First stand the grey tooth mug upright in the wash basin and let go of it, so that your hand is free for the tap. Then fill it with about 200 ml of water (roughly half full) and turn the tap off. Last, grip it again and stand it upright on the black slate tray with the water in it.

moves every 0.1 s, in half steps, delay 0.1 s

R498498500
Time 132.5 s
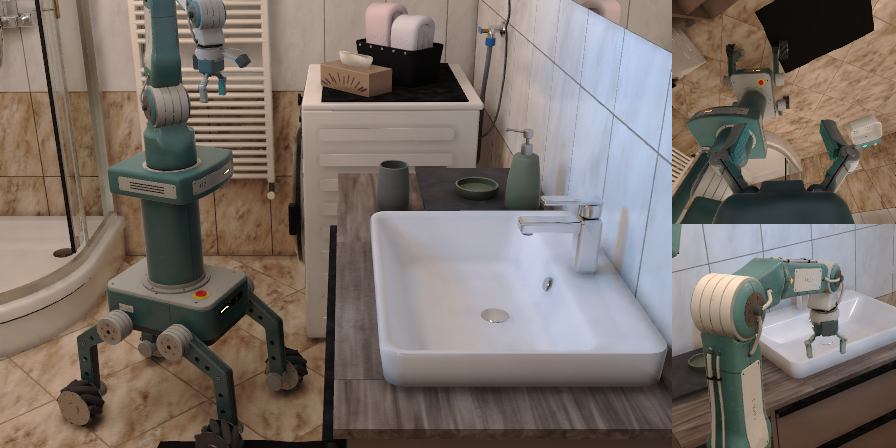C523 R425624722499600500460499408070

B501498501
B504493503
B508486507
B512478511
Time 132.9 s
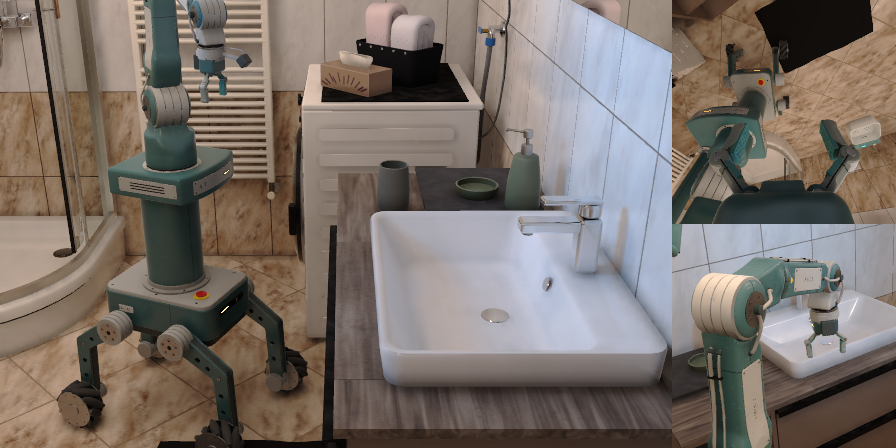C523 R426624721499600500461499408070

B515471514
B519465517
B522460520
B525456522
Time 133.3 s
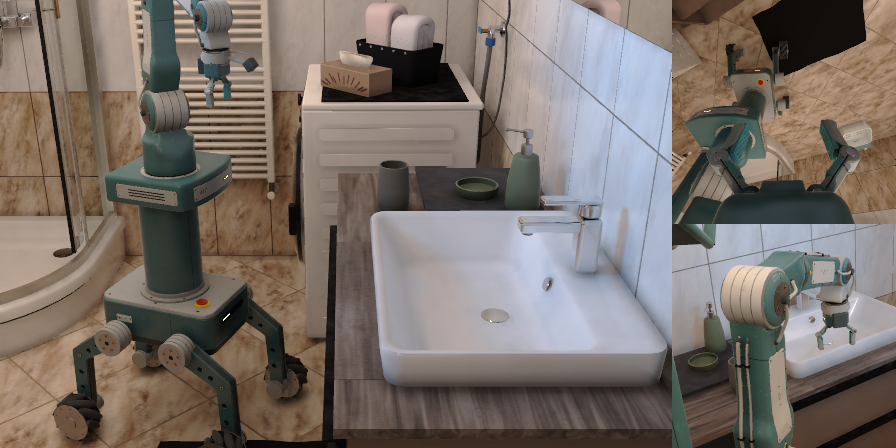C523 R431624708499600500465499406070

B528452524
B530448527
B532444529
B533441530
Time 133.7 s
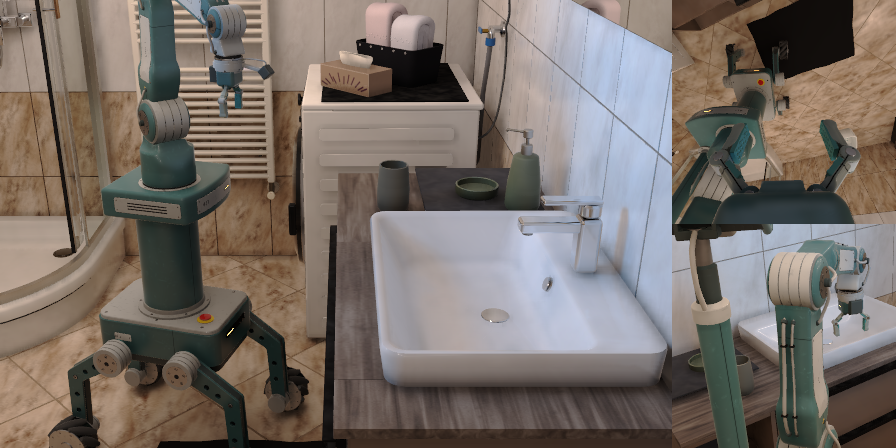C523 R442624685499600500473499404070

B534440530
B535439531
B535439531
B535440530
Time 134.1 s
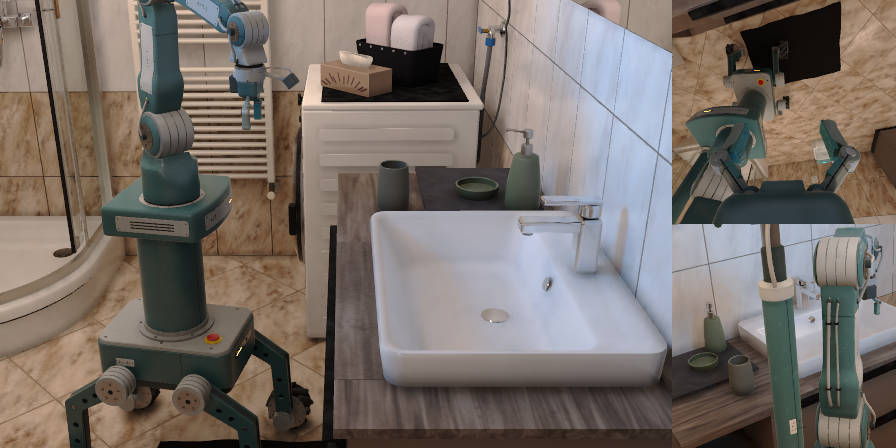C523 R455624664499600500481499402070

B534441530
B533442529
B530445528
B528450526
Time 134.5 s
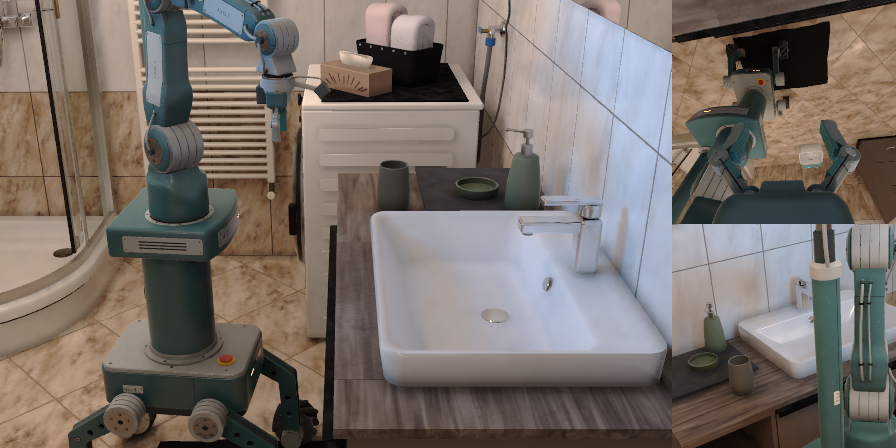C523 R471625642499600500490500400070

B526454523
B523459520
B520465518
R499496504 B517471515
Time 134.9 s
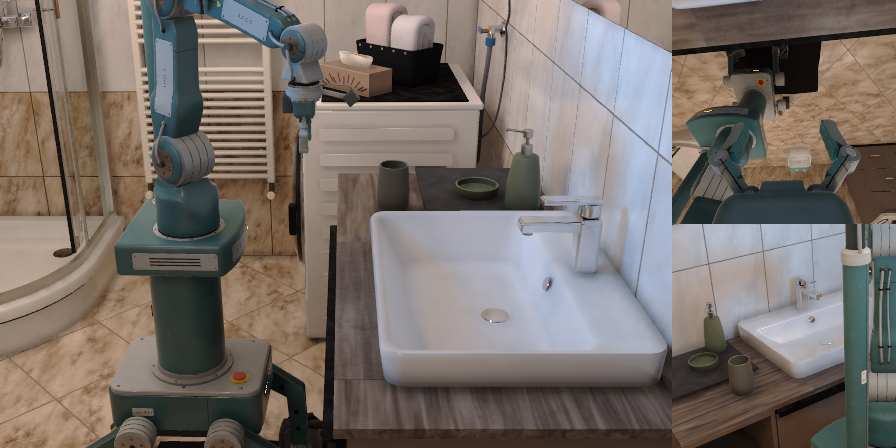C523 R484625626499600500497500400070

B513477512
B509483509
B505490505
hold
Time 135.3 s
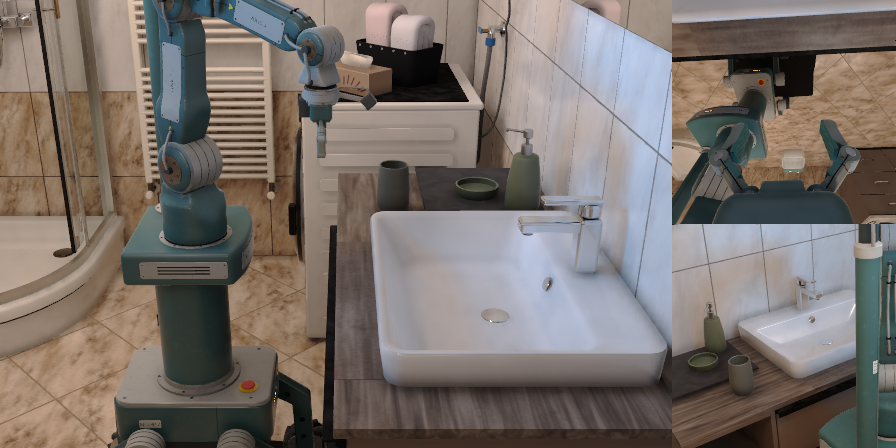C523 R491624620499600500501500400070

hold
R504502516500496498480 B500500500
R513510530499492494500
R522518550498484490500
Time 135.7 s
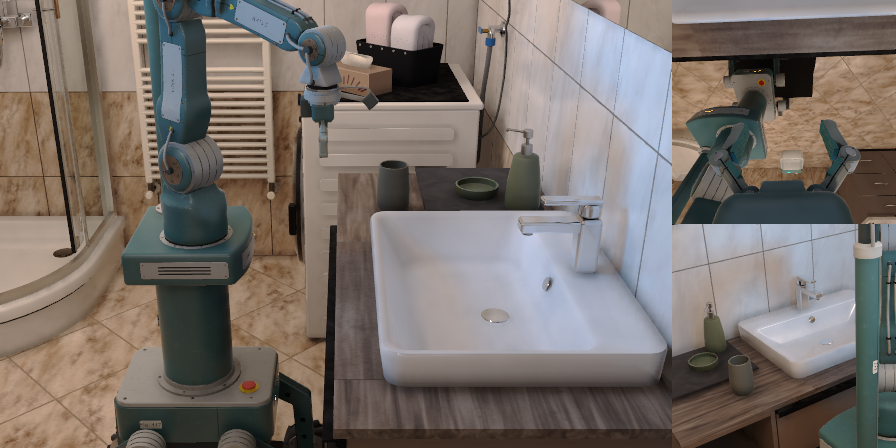C523 R492625622500600499503499400069

R529522569499478488500
R536528582501476485500
R540530589500474484500
R541532593500472484500
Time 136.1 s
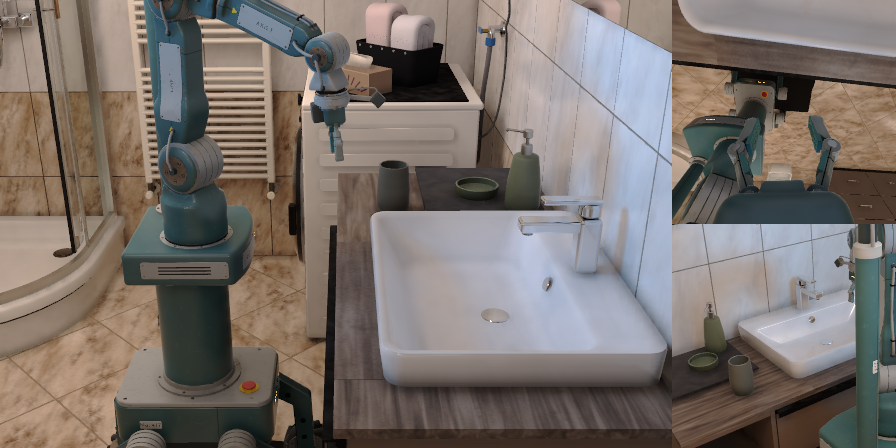C523 R500631637510600499519498402050

R540530591502472483500
R540530591504474483500
R540532591504474483500
R540532591505472485500
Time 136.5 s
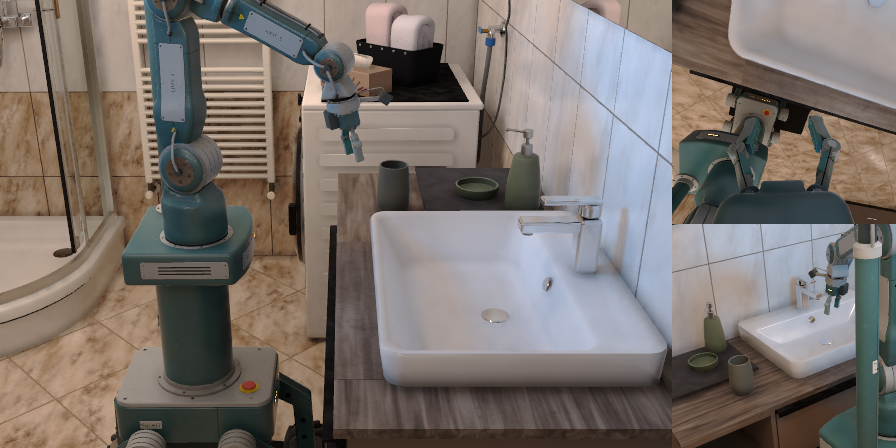C523 R509639657521598504538495408050

R540532591505472485500
R540532589506474484500
R540530591508474484500
R540530591509472486500
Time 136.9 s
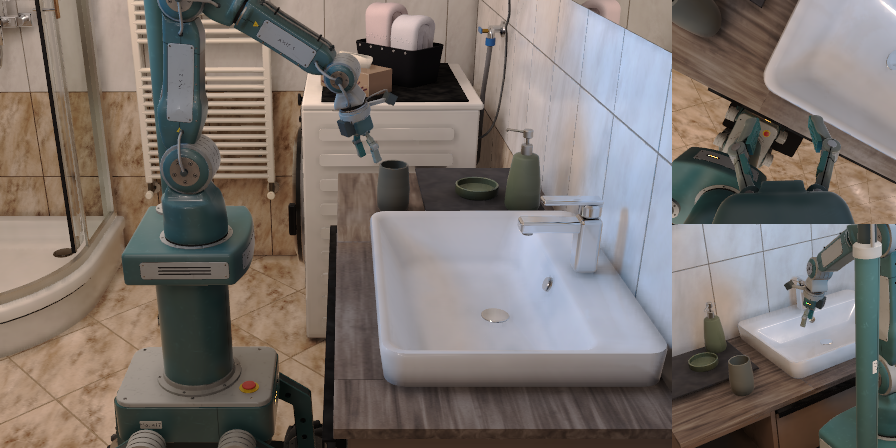C523 R518646678530594512555493417050

R540532591509472486500
R540532589509474486500
R540530589509474486500
R540530591511474487500
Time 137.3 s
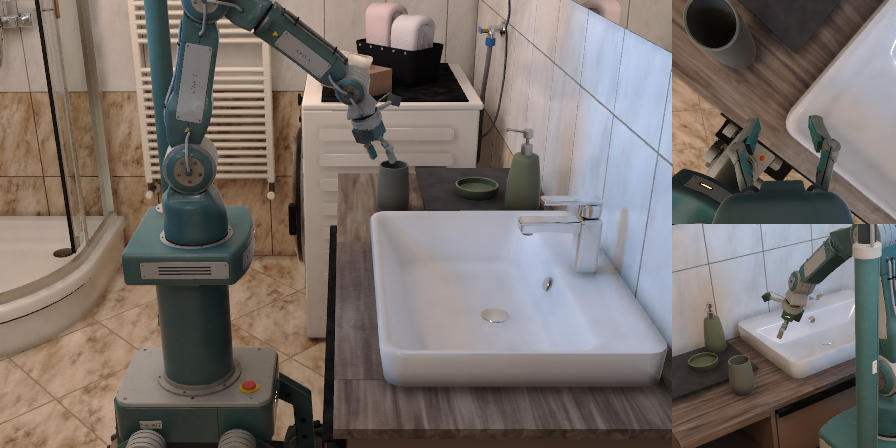C523 R526654698536590525570492429050

R540530589511474487500
R539528585512474489500
R535526576512478489500
R526518558508484492500
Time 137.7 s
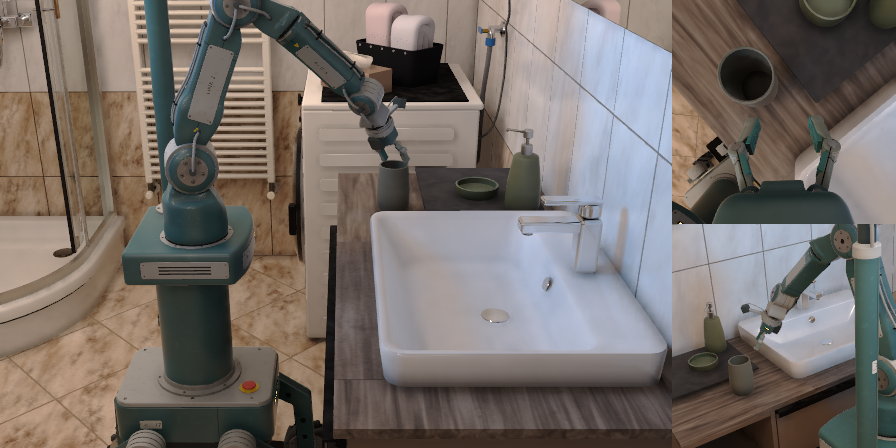C523 R535661717537584539582490443050

R517510537507488494500
R508502517
R501498504
hold
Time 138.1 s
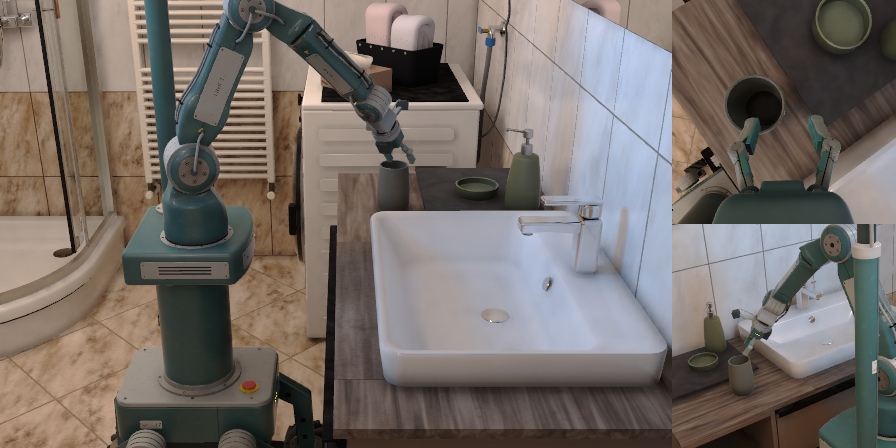C523 R538664725537582545585490449050

hold
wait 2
R497496497
R497494495
hold
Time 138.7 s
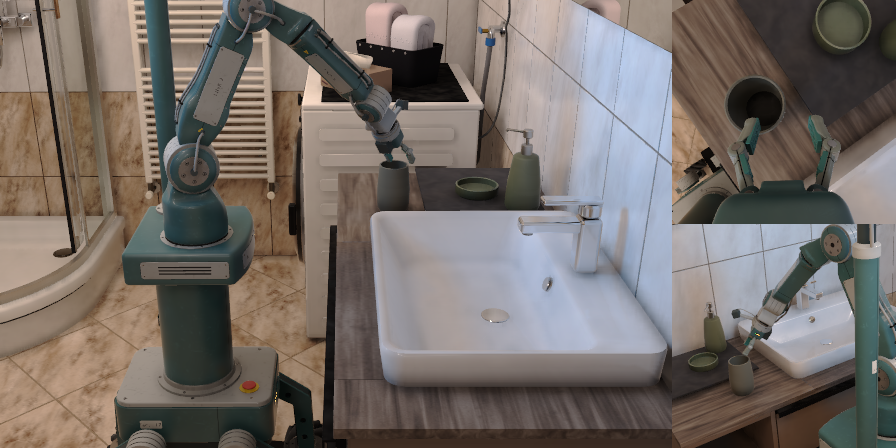C523 R538663725537581545585490449050

hold
hold
R503508505
R509522512
R512534516
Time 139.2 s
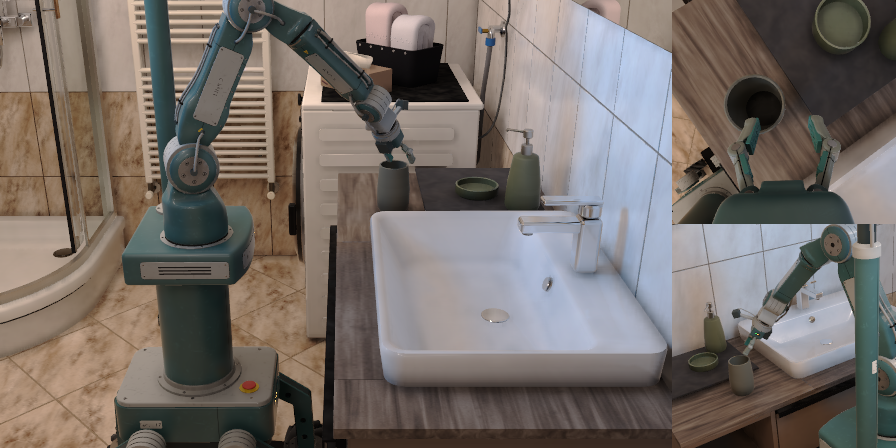C523 R538664725537581545585490449050

R512538518
R510534518500500500500
R508526515
R504512507
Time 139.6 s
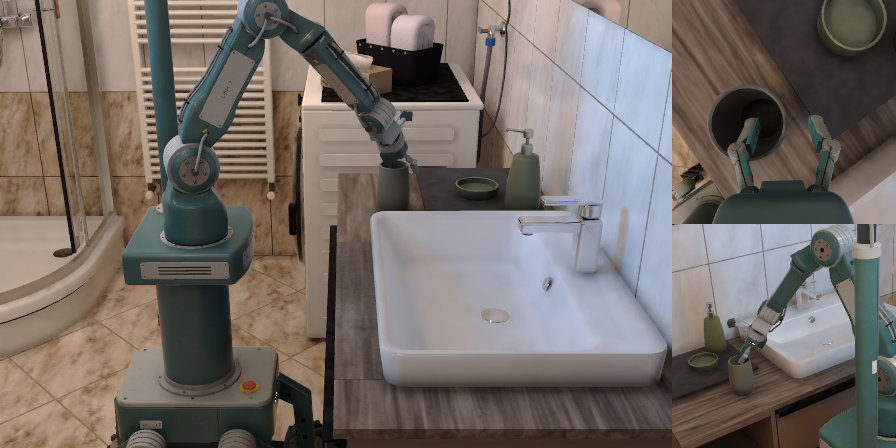C523 R541673729537582545585490449050

hold
hold
R497496497500500500460
R499496496500500500460
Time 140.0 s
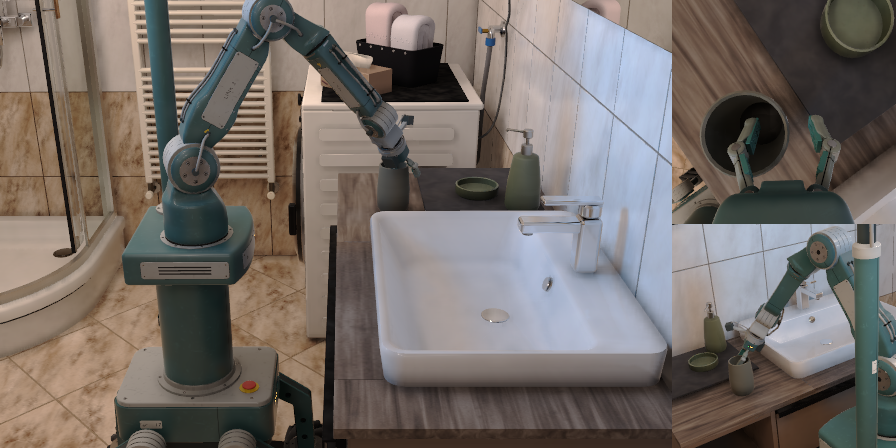C523 R542675731537581545585490449050

R500496498500500500460
R498498499500500500460
hold
R498498499
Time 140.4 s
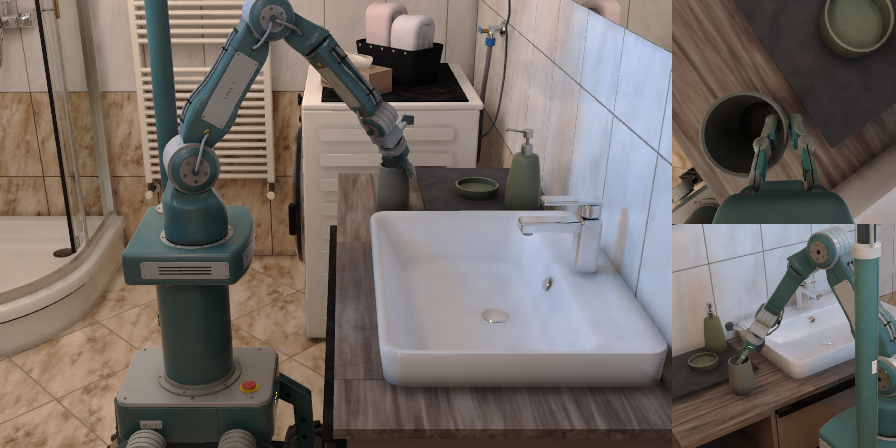C523 R542674730537582545585490449007

hold
hold
R498480499
R500460498
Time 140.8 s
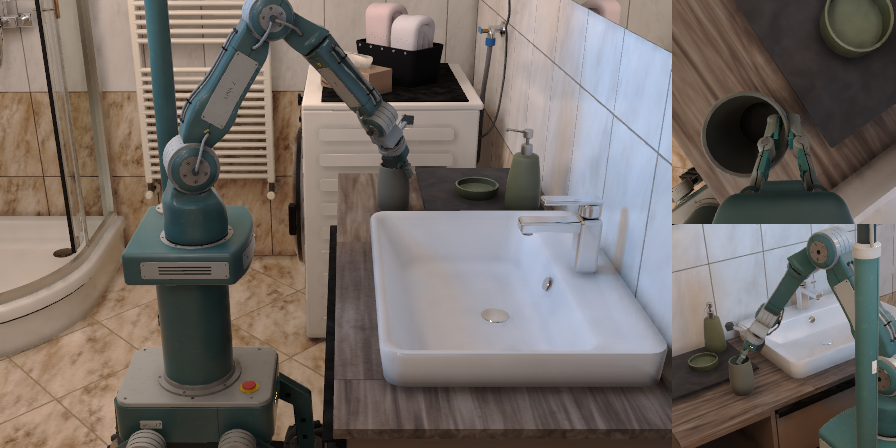C523 R542674730536582545585490449006

R501430496
R501406487502502500500
R504400466502510500500
R508410440502518500500
